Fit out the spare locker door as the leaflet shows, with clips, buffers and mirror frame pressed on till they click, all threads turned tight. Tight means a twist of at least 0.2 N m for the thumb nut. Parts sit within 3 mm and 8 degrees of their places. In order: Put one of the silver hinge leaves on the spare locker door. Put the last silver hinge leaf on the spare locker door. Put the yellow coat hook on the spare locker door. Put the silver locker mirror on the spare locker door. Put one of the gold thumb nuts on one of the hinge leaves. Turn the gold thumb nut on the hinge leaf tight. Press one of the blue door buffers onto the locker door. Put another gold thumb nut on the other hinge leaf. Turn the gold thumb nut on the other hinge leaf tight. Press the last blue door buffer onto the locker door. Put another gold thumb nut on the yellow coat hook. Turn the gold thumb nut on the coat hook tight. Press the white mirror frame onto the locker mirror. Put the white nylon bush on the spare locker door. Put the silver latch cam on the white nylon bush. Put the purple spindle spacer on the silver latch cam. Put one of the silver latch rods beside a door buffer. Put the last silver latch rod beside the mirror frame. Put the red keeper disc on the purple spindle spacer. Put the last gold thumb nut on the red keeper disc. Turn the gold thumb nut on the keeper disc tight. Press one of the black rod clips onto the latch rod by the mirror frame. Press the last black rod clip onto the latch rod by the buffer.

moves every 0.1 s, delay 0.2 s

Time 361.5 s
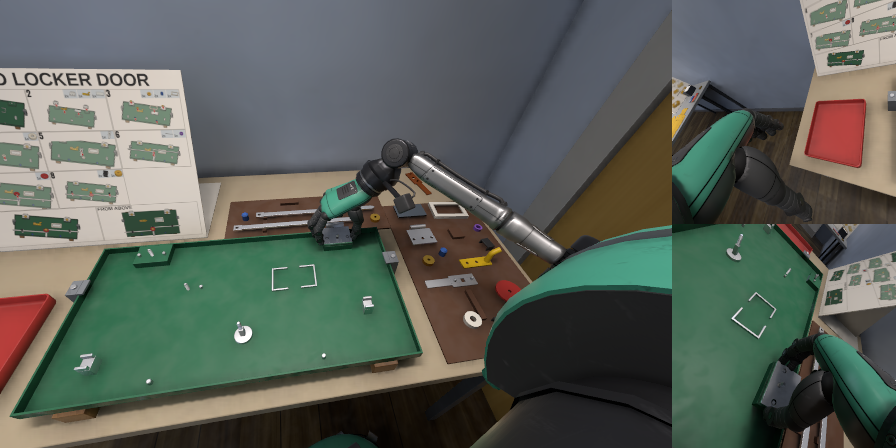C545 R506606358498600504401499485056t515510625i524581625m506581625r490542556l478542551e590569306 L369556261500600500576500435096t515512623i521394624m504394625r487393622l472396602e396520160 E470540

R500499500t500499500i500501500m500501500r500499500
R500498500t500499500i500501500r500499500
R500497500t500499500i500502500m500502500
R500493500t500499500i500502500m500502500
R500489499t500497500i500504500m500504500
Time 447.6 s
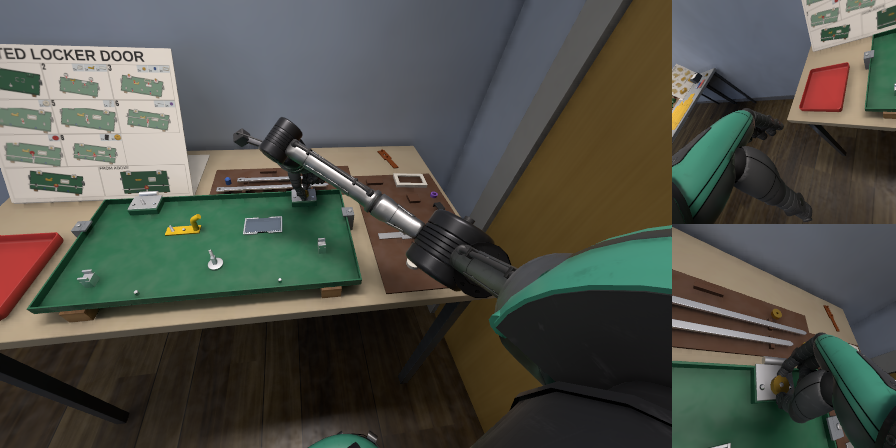C545 R484604392499600501541499591006t506532623i517563625m506545563r490543556l478542551e544572320 L369556261500600500576500435096t515512623i521394624m504394625r487393622l472396602e396520160 E470540

R502499498499511500500
R501499499500498500500
Rt522534484
hold
R501499499500501500500
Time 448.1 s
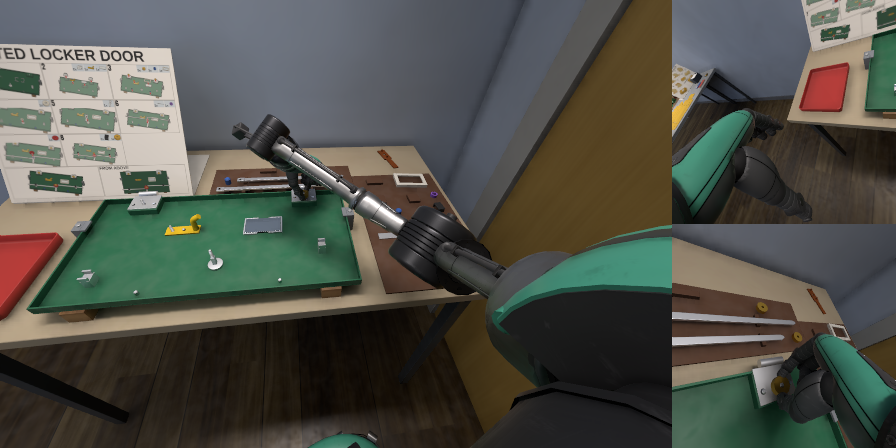C545 R484604392500600501553499585006t506532623i517562625m506544563r490543556l478542551e540571320 L369556261500600500576500435096t515512623i521394624m504394625r487393622l472396602e396520160 E470540

R500499499t521535483i505467484
R500499499500500500500
Rt522535483
hold
hold
R500499500500500500500
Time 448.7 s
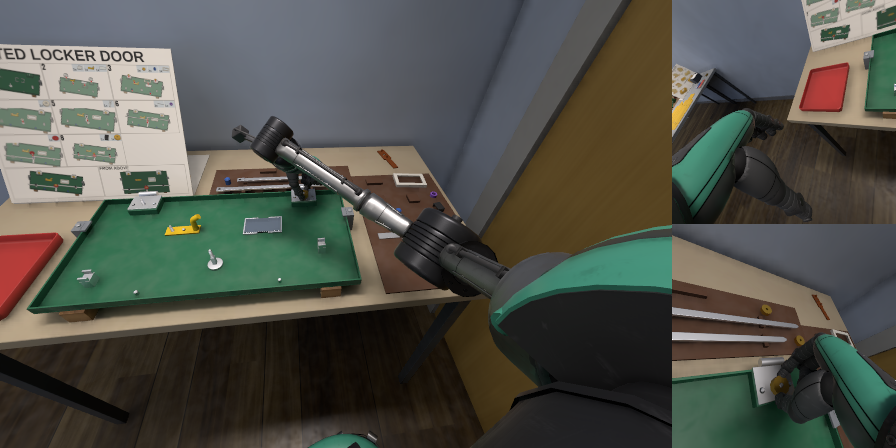C545 R484604392500600502550498587007t508531623i517562625m506544563r490543556l478542551e541571320 L369556261500600500576500435096t515512623i521394624m504394625r487393622l472396602e396520160 E470540

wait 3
Rt516532486i504469485
Rt510515496i501486495
Rt501500500i499500500
Rt500499500i499501500
Rt501499500i500502500
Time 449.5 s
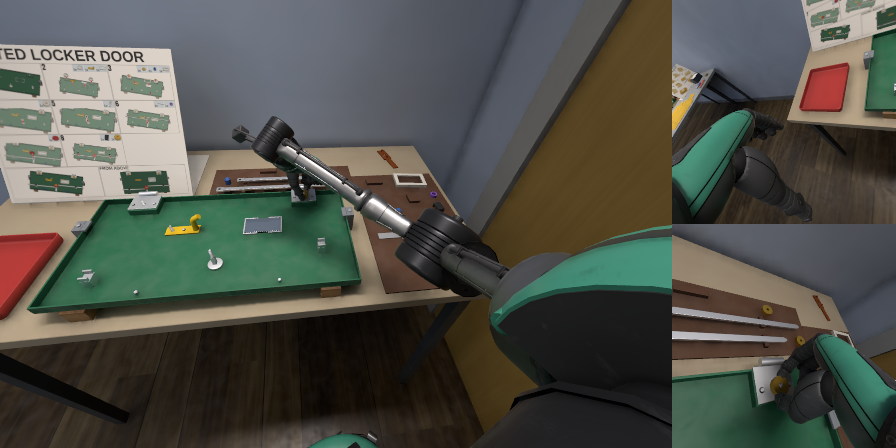C545 R484604392500600502549498587007t508531623i517562626m506544563r490543556l478542551e541571320 L369556261500600500576500435096t515512623i521394624m504394625r487393622l472396602e396520160 E470540

R500500499t502498500i500502500
Rt502497500i501503500
Rt504490500i499509499m500499505r500500503l500499502
Rt505492501i499509500m500500506r500499503l501498505
Ri498505500m500500506r500498507l500499504
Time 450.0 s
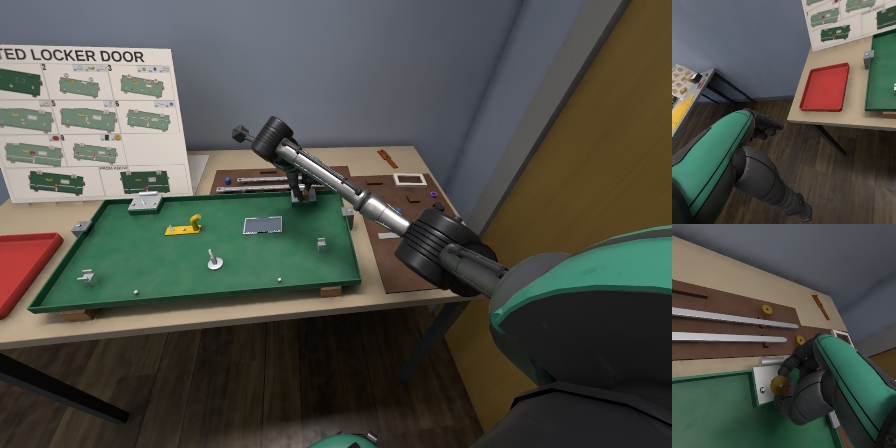C545 R484604392500600502550498587013t508527623i517566626m506544563r490543556l478542551e541571320 L369556261500600500576500435096t515512623i521394624m504394625r487393622l472396602e396520160 E470540

Rt503499500i499500500m500500506r500499504
R500499500500501500500t502501500r500500504l500500502
R500497500500502500500m500500503r500500502
R500494500r500500502l500500502
R500492499500501500500m500500501r500500502
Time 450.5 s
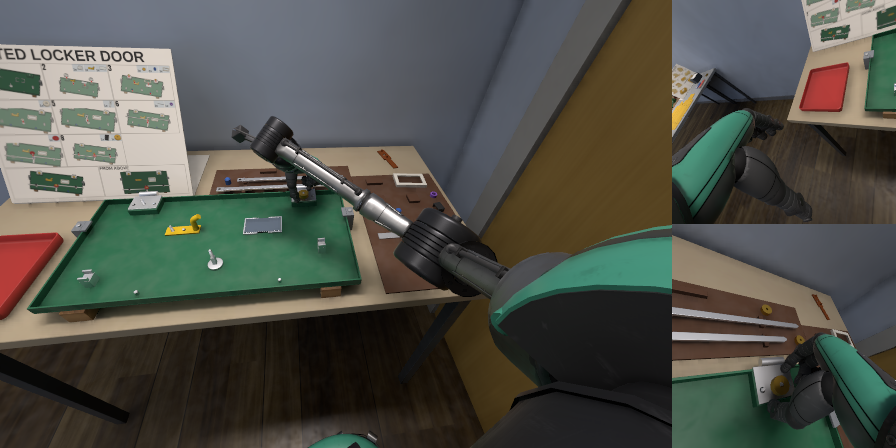C545 R484604392500600502550498586024t514520624i515574625m506544573r490541563l478540556e540571320 L369556261500600500576500435096t515512623i521394624m504394625r487393622l472396602e396520160 E470540

R500487499l501500501
R500482500r500499501l501500501
R501479500r500499501
R501477500l500499501
R500482500
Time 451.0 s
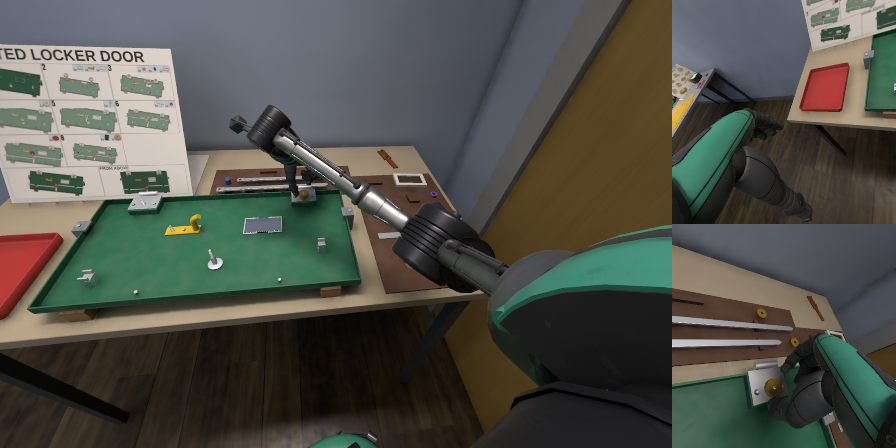C545 R484598392500600502552498585023t515520624i515573625m506544574r490541565l479540558e540570321 L369556261500600500576500435096t515512623i521394624m504394625r487393622l472396602e396520160 E470540

hold
hold
R500500500
hold
hold
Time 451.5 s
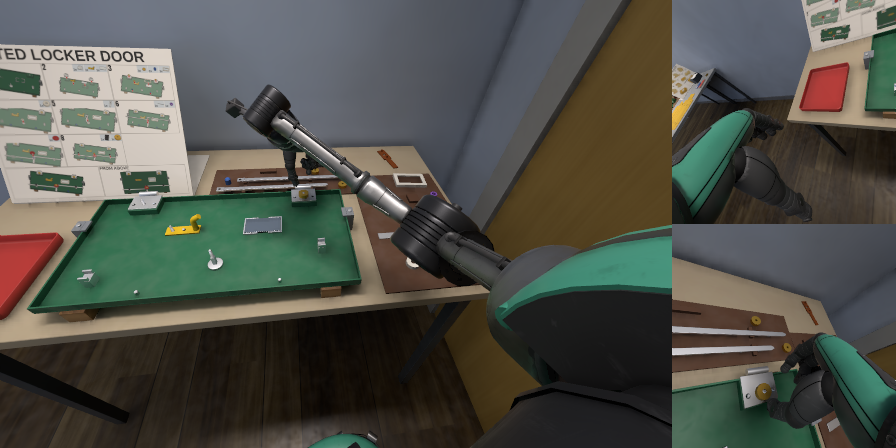C545 R484591392500600502552498585023t515520624i515573625m506544574r490540566l478539559e539567322 L369556261500600500576500435096t515512623i521394624m504394625r487393622l472396602e396520160 E470540

hold
R500500500
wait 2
R509500500500492500500t500501500
R519500500500484500500t500505500i499495500
R525499500500482500500
R524499499500481500500t500504500i500495500
R523499499500481500500t501508498i501492498m500500499r500500499
R523499500500481500500t500501500i500498500m500500501r500501500e539498495
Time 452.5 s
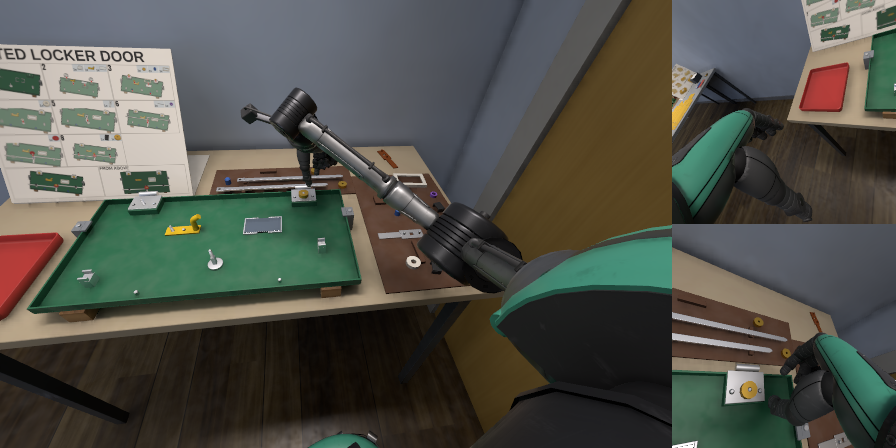C545 R492591392500600502532498595017t515525624i515569625m506544574r490540566l478539559e550570322 L369556261500600500576500435096t515512623i521394624m504394625r487393622l472396602e396520160 E470540

R523499500499481500500t501505499i501494499m499500500r500500499
R524499500499482500500t501512497i502487496m500500497r500500497l501500498
R524499500500482500500t500498501i500503501m500500501r500500501l501500500
R524499500500481500500m500500501r500500501
R523499500500481501500m500500502l500500501
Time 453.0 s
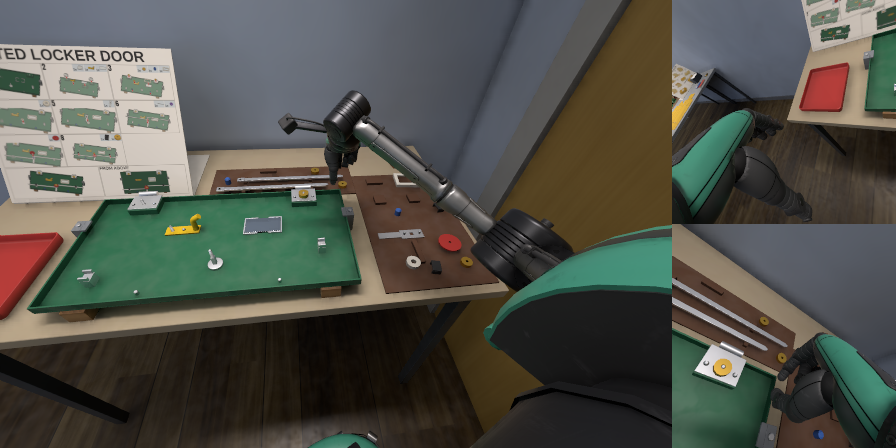C545 R504591392500600502497498600000t516535622i517557623m506543572r490540564l479539558e570569318 L369556261500600500576500435096t515512623i521394624m504394625r487393622l472396602e396520160 E470540

R523499500499481501500
R523499500499482500500
R524499500500482500500
R524499500500481500500
R523499500500481500500
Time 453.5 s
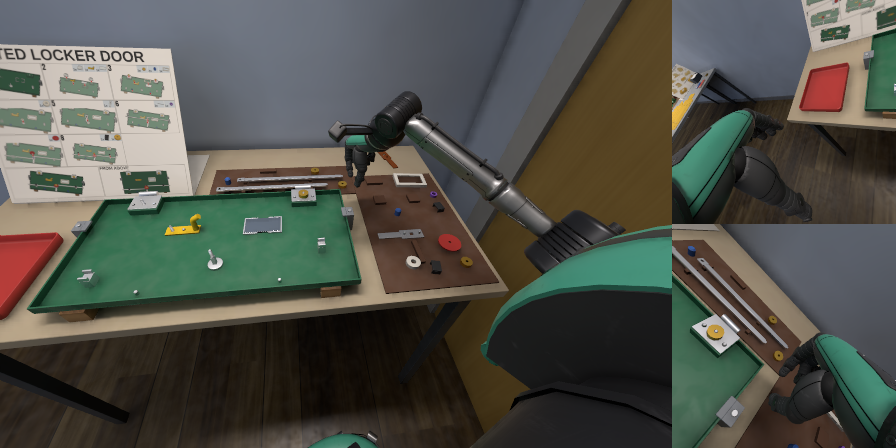C545 R517591392499600502462498593014t515527625i516567626m506543574r490540566l479539559e586564313 L369556261500600500576500435096t515512623i521394624m504394625r487393622l472396602e396520160 E470540

R523499500500481500500
R523500500499481500500
R523499500499482500500
R523499500500482500500
R524500500500481500500
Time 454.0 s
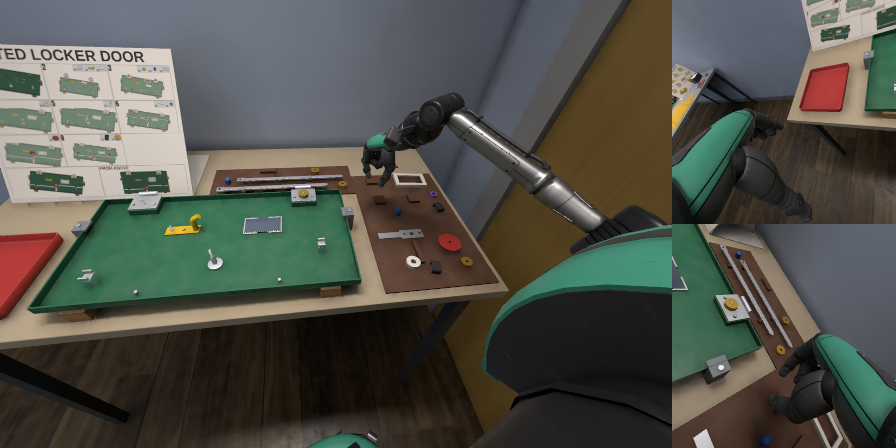C545 R529590392499600501432499574014t515527625i516567626m506543574r490540566l479539559e596558309 L369556261500600500576500435096t515512623i521394624m504394625r487393622l472396602e396520160 E470540

R523501500500481500500
R523504500500481500500
R522507500499481499500
R518512500499481499500
R514516500500481499500
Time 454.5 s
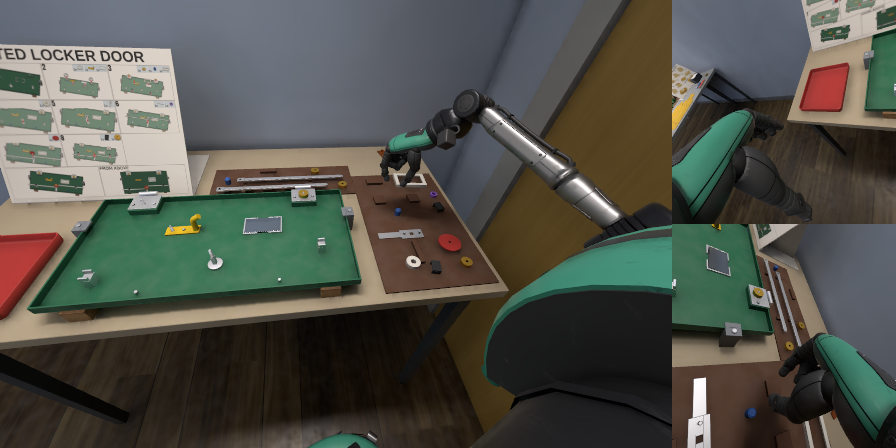C545 R542591392499600501411498546014t515527625i516567626m506543574r490540566l479539559e599555307 L369556261500600500576500435096t515512623i521394624m504394625r487393622l472396602e396520160 E470540

R509520500500481499500
R505521500500482500500
R502521500500484500500
R500519499500488499500
R500512499500493499500
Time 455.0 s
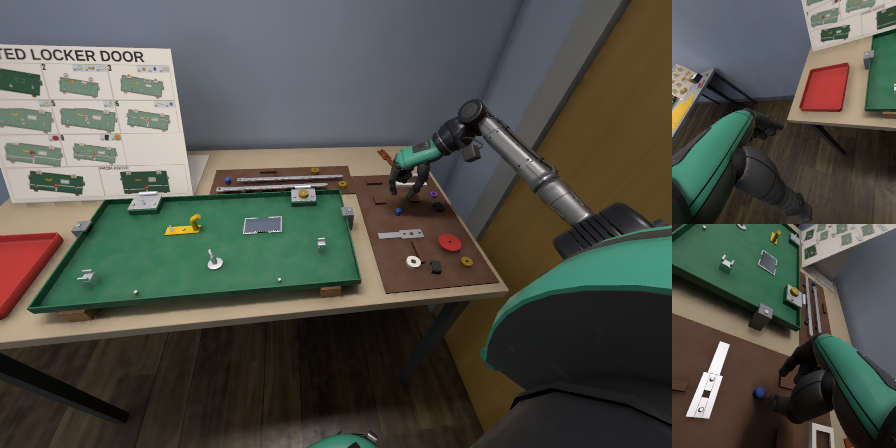C545 R548601392499600501401499513014t515527625i516567626m506543574r490540566l479539559e592559311 L369556261500600500576500435096t515512623i521394624m504394625r487393622l472396602e396520160 E470540

hold
hold
hold
R500506501
R501512501
R501516500
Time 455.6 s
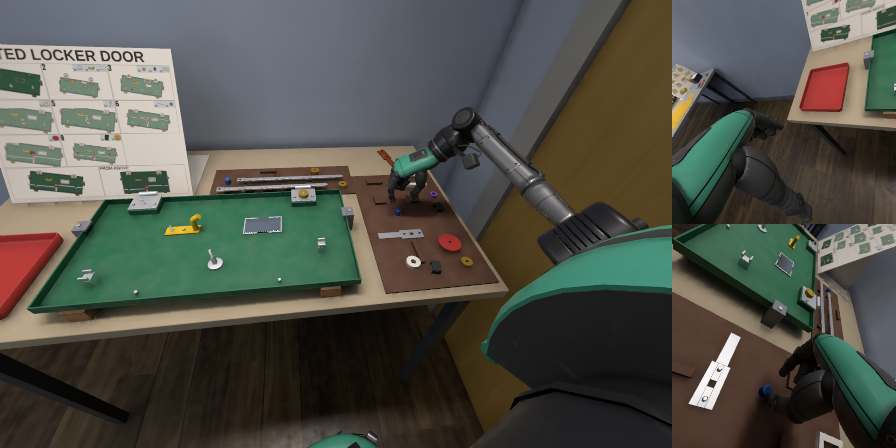C545 R547605392500600501400500504014t515527625i516567626m506543574r490540566l479539559e589561313 L369556261500600500576500435096t515512623i521394624m504394625r487393622l472396602e396520160 E470540

R500517499
R500515500
R500511500
hold
hold
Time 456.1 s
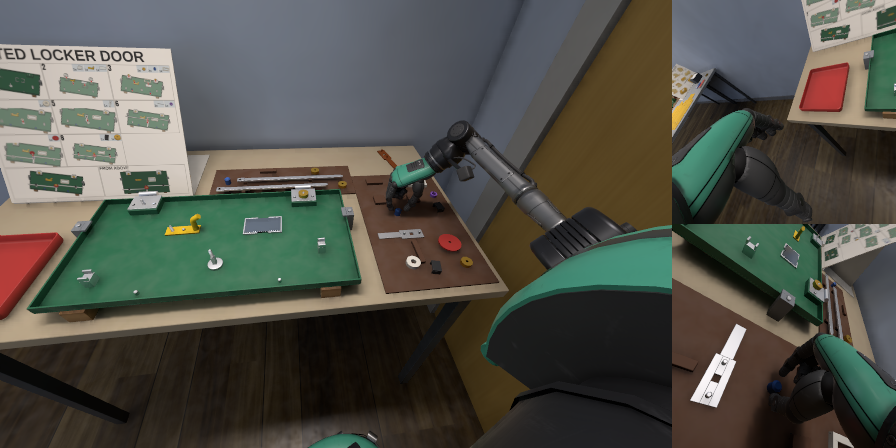C545 R548613392500600500400499504014t515527625i516567626m506543574r490540566l479539559e587563313 L369556261500600500576500435096t515512623i521394624m504394625r487393622l472396602e396520160 E470540

R500500500
hold
Rt500504500i500496500
Rt500506500i500494500
Rt500506500i500493500
Rt500505500i500493500
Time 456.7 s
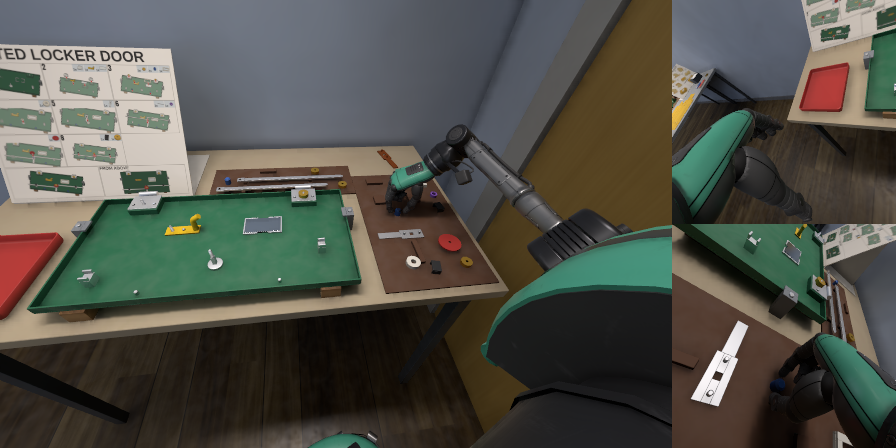C545 R548615392500600501400500504011t515529625i516565626m506543574r490540566l479539559e586564313 L369556261500600500576500435096t515512623i521394624m504394625r487393622l472396602e396520160 E470540

Rt500505500i501493500
Rt500505498i501494498
Rt501513495i502487494m500500497r500501498l500501498
Rt502521492i503480491r500500497l501500497
Rt502522492i503479491m500500497r500500497l501500497
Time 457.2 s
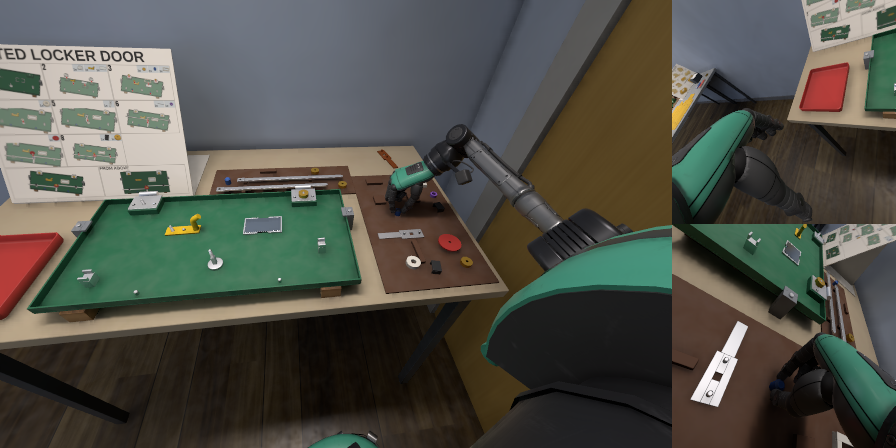C545 R548615392500600501400500504004t515533625i516559626m506543574r490540566l479539559e586564313 L369556261500600500576500435096t515512623i521394624m504394625r487393622l472396602e396520160 E470540

Rm500500497r500500497l501500498
Rm500500497r500500497l500500498
Rm500500497r500500497l500500498
hold
R500498500m500500497r500501497l500501498
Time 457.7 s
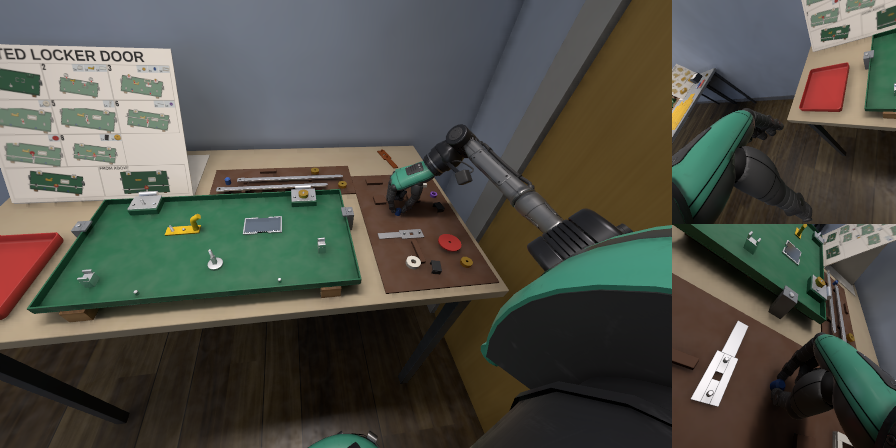C545 R548615392500600501400500504002t515534624i516559625m507544569r490540561l479539555e586564313 L369556261500600500576500435096t515512623i521394624m504394625r487393622l472396602e396520160 E470540

R500490500
R500480500m500500497l500501498
R500468500500499500500t503521492m500500497r499501498
R499458499500498500500
R492455492499497500500m500501498r500501499l500501499
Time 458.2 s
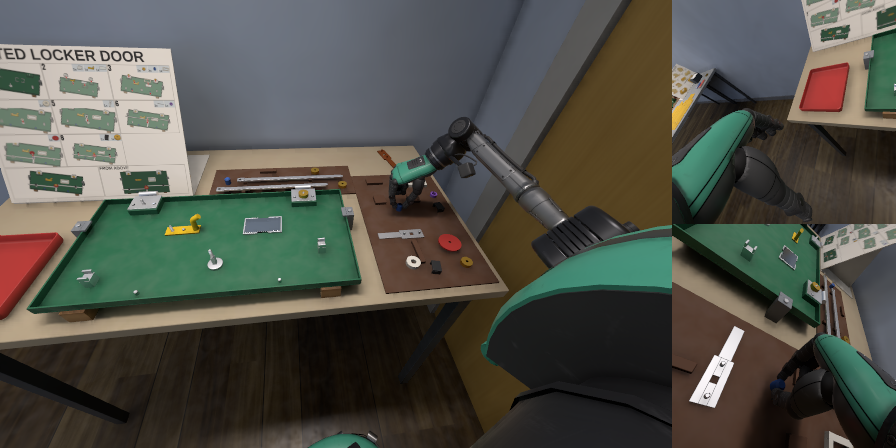C545 R548609392500600501400500504002t515534624i516559625m507544565r490541557l479541552e587562313 L369556261500600500576500435096t515512623i521394624m504394625r487393622l472396602e396520160 E470540

R483459484499497500500e510488498
R472473476500497500500
R464488469500497500500
R460498465499496500500
R460500465499496500500
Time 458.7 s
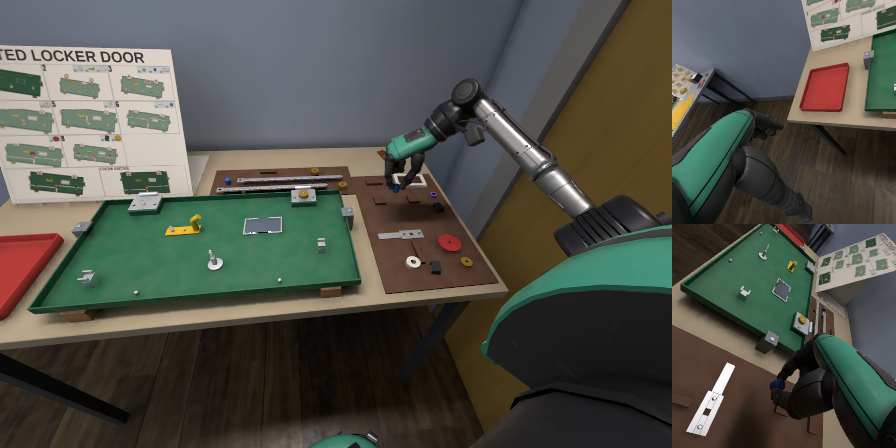C545 R538590384500600501400500498003t515534624i516559625m507545563r490542556l478542551e592557313 L369556261500600500576500435096t515512623i521394624m504394625r487393622l472396602e396520160 E470540

R460500465500497501500
R459500465500497501500
R459500465500496501500
R460500465499496500500
R460500465499497500500
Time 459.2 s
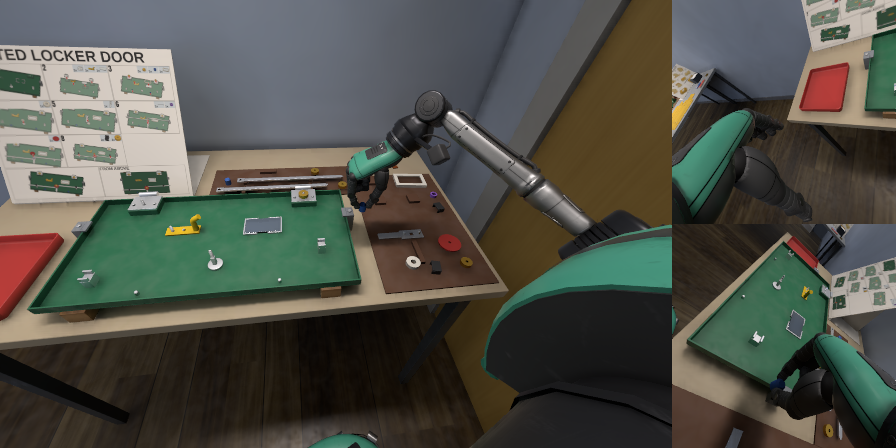C545 R517590365501600501400501492003t515534624i516559625m507545563r490542556l478542551e594560309 L369556261500600500576500435096t515512623i521394624m504394625r487393622l472396602e396520160 E470540

R460500465500497500500
R460499465500496501500
R460500465500496501500
R460501466500497500500
R461504467500497500500
